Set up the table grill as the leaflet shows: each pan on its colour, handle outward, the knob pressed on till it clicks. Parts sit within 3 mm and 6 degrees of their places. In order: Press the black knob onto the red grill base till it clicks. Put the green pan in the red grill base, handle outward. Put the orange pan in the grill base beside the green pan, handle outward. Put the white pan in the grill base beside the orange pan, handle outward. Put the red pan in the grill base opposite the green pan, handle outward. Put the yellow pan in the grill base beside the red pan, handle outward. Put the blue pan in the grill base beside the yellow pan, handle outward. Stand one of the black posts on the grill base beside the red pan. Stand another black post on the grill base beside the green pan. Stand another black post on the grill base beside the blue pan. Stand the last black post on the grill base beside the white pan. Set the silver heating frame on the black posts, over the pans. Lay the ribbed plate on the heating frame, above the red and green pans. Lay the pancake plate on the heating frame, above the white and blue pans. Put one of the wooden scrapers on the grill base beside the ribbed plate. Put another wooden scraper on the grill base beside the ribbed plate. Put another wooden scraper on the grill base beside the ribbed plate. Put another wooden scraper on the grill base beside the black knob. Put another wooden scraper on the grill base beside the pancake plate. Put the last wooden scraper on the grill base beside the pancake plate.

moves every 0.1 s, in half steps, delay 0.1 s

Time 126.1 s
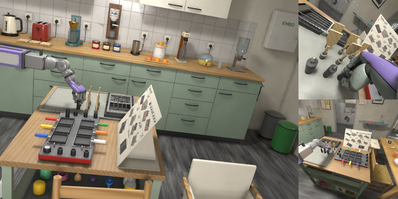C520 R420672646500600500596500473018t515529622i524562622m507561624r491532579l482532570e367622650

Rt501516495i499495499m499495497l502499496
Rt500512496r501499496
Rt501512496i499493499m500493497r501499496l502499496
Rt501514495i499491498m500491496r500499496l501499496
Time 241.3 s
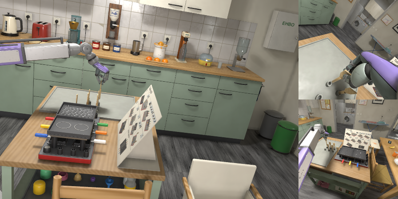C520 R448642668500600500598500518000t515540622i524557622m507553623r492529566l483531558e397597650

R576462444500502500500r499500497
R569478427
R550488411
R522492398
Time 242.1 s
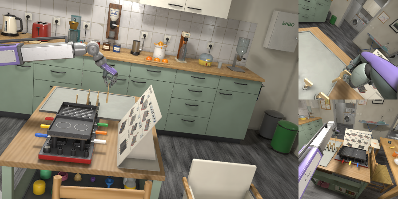C520 R461635634500600501598499517000t515540622i524557622m507553623r492529565l483531557e411590623

R426502418
R423504427498502501500
R424506434
R435512447
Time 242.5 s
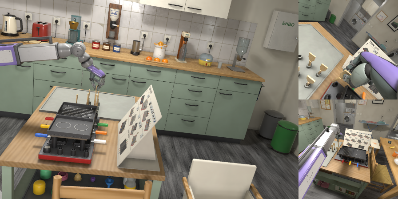C520 R446636617501600500599499517000t515540622i524557622m507553623r492529565l483531557e396591607

R457518466
R478516484
R492508494
hold
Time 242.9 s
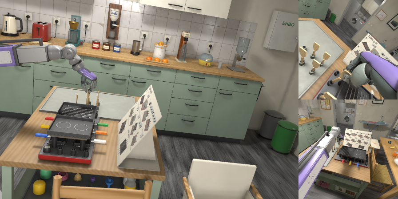C520 R438639611500600500599500517000t515540622i524557622m507553623r492529565l483531557e387594601

hold
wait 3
R498500501
hold
hold
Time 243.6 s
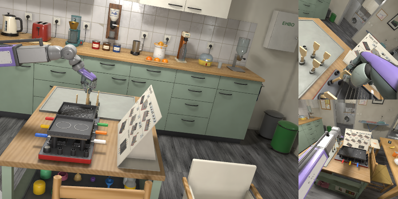C520 R438639611500600500599500516000t515540622i524557622m507553623r492529565l483531557e387594601

hold
R499502498500488500500
R499506498502480499500
R499510498502484499500
R499514498
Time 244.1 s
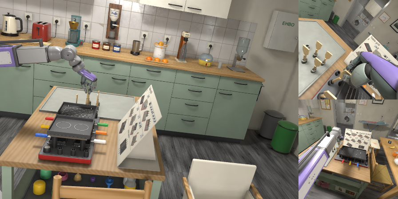C520 R438640611500600500597500524000t515540622i524557622m507553623r492529565l483531557e387595599

R499518498
R499522498
R499524498
R499522498
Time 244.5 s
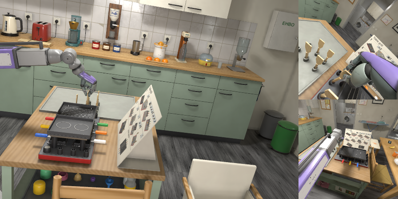C520 R438644611500600500596499527000t515540622i524557622m507553623r492529565l483531557e387599598

R499518498
R499514498
R499510498
R499506498
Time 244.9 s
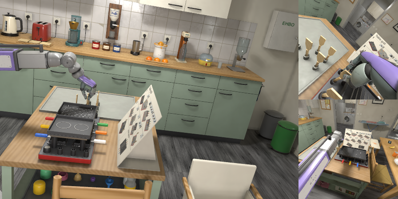C520 R438649611500600500596499527000t515540622i524557622m507553623r492529565l483531557e387603598

hold
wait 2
R500498500t500507497i499498499m499496498r500500499
Rt500502499i500499500m500499499
Rt500499500i500501500m500501500r500500499l500500499
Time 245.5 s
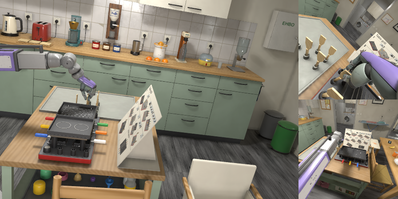C520 R438649611501600500596499527000t515540622i524557622m507553623r492529565l483531557e387603598

Rr499500500l499500500
Rt500499500i500501500m500501500r499500500l500500501
Rt500499500i500501500m500501500r500501500l501500501
Rt500497500i500503501m500503500r501500500l501500500
Rt500494500i500507501m500508500r500500503l500500502
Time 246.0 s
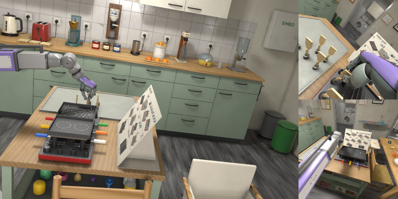C520 R438649611500600500596499527004t515538622i524558622m507555623r492529566l482531558e387603598

Rt500493500i500508501m500510500r500501507l501499506
Rl500501507
Ri500501500r500501504l500501505
Rr500501503l500501503
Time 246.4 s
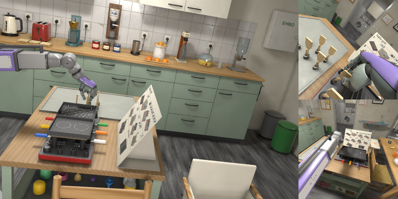C520 R438649611500600500596499527020t515531622i524566623m507565623r492530572l483531563e387603598

Rr499501503l500502504
hold
R499494498r500501503l500501502
R499478498l500500502
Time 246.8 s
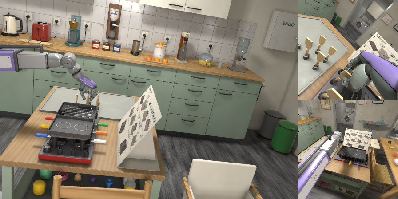C520 R438649611500600500596499527020t515530622i524565623m507566623r491531576l482532567e387603598

R497462503t500499500i500501500r500500502
R496456520500502500500t500498500m500501500l500500503
R494462542500504500500i500501500
R491478572500506500500i500501500
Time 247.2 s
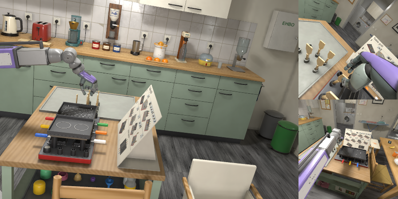C520 R438642614501600500597499526022t515529622i524566623m507566623r491531578l482532569e387598600

R488494596500506500500
R486502608500506500500
R485506611500506500500
R486512605500506500500
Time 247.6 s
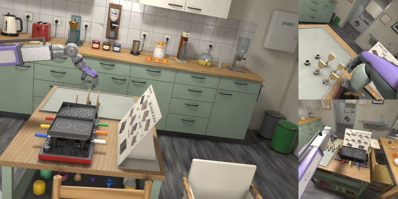C520 R435641634500600500598500521023t515528622i524566623m507566623r491531578l482532570e385596617

R487516594500506500500
R491524566
R495528534501502502500
R498518510
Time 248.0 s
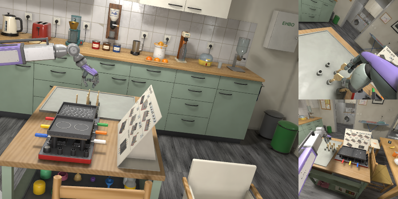C520 R433646652500600499598500518023t515528622i524567623m507566623r491531578l482532570e383599634

hold
hold
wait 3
R499498496
hold
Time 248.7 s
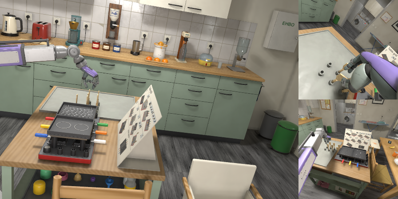C520 R433647652500600500598500517023t515528622i524567623m507566623r491531578l482532570e383601635

hold
hold
R500508497
R500518497499500498500
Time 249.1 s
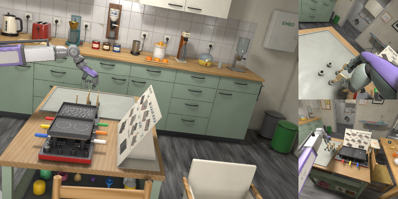C520 R433647652500600500598500517023t515528622i524567623m507566623r491531578l482532570e383601635

R499522498
R499520498t500503500i500498500m500498500
R499522498t500505499i500497500m499496499r500500499
R499522498t500502500i500498500m500498500
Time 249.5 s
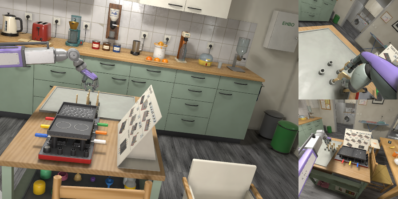C520 R433652652500600499598500517021t515530622i524566623m507566623r491531578l482532570e383605635

R499514498m500499500
R499506498
hold
hold
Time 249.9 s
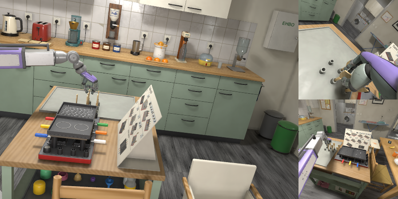C520 R433656652500600499598500517018t515531622i524564623m507564623r491531578l482532570e383608635

Rt500502500i500496500m500497500
Rt500505500i500493499m500494500
Rt500505500
Rt500505500i500495499m500494500
Rt500505500i500495499m500494500
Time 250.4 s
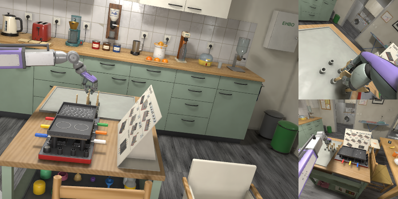C520 R433656652500600499598500517009t515535622i524559622m507559623r491531578l482532570e383608635

Rt500504500i500495499m500494500
Rt500505500i500496499
Rt500504498i499499499m499498498
Rt501509496i499498499m499496497r500499496l501500498
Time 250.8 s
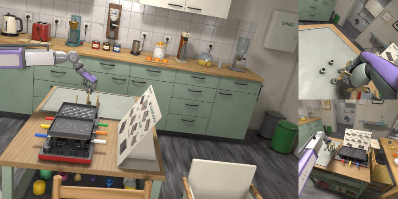C520 R433655652500600499598500517001t515537623i524554621m507554624r491531578l482532570e383608635

Ri499497499l501499496
Ri499496499r500499496l502499496
Rr500499496l501499496
Rr500499496l501499496
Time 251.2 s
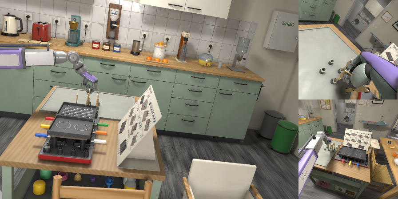C520 R433656652500600499598500517000t515539622i524555621m506554623r491530575l483531566e383608635

Rr500499496l501499496
Rr500499496l501500496
R499496498r500499496
R499478498
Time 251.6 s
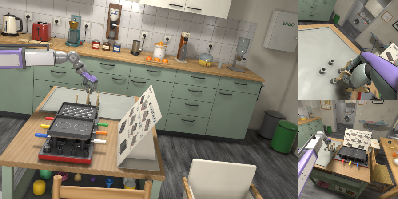C520 R433656652500600499598500517000t515539622i524554621m506554623r492529571l484530561e383608635

R499458498r500499496l500500498
R500446497
R503440492
R513434470502506499500t500507497r500500497
